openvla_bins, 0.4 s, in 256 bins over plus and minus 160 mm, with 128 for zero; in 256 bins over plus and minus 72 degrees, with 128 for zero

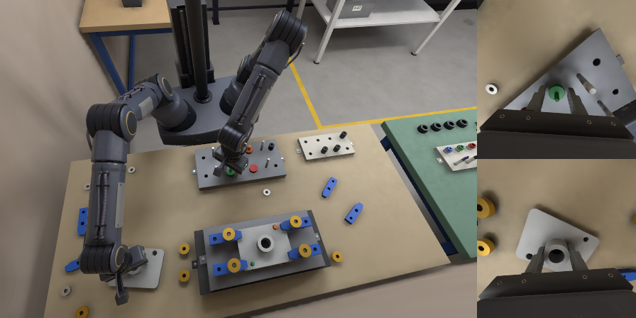R -317 330 716, -6 49 87, -89 38 -27, 46. L -30 47 880, -6 49 87, -83 -51 23, 44. Base. Camera 833, 6 -50 -87

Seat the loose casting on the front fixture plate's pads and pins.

128 124 121 128 128 128 83 128 125 122 128 128 128 102 128 128 128
